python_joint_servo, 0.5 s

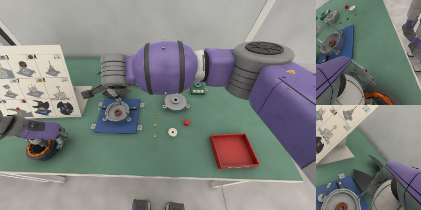R joints 93 1 -95 94 43 -69 69, 425 187 132, 0 0 -100, 84 54 0, 25, tips 15 19 125, 15 75 125, 6 43 74, -10 40 66. L joints 108 100 -127 113 96 -45 -62, 254 413 35, -9 26 -96, -40 88 28, 15, tips 16 -32 124, 29 -60 125, 5 -64 125, -13 -57 122. Torso joints 503. Base. Head 4 55. Camera 115 6 537, 57 4 -82, 8 -100 0
right.servo_j([1.628, 0.020, -1.665, 1.645, 0.750, -1.211, 1.205])
right.gripper.move(0.025)
right.move_thumb(0.015, 0.019, 0.125)
right.move_index(0.015, 0.075, 0.125)
right.move_middle(0.006, 0.043, 0.074)
right.move_ring(-0.010, 0.040, 0.066)
left.servo_j([1.887, 1.744, -2.214, 1.965, 1.670, -0.794, -1.085])
left.gripper.move(0.015)
left.move_thumb(0.016, -0.032, 0.124)
left.move_index(0.029, -0.060, 0.125)
left.move_middle(0.005, -0.064, 0.125)
left.move_ring(-0.013, -0.057, 0.122)
torso.move(0.503)
base.move(0.000, 0.000, 0.000)
head.move(0.075, 0.962)

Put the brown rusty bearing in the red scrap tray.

right.servo_j([1.566, -0.039, -1.683, 1.577, 0.691, -1.199, 1.215])
right.move_thumb(0.015, 0.019, 0.124)
right.move_middle(0.006, 0.043, 0.075)
right.move_ring(-0.010, 0.040, 0.067)
left.servo_j([1.886, 1.741, -2.212, 1.968, 1.660, -0.798, -1.074])
left.gripper.move(0.001)
left.move_thumb(0.021, -0.068, 0.105)
left.move_index(0.020, -0.038, 0.115)
left.move_middle(0.005, -0.051, 0.120)
left.move_ring(-0.011, -0.053, 0.120)
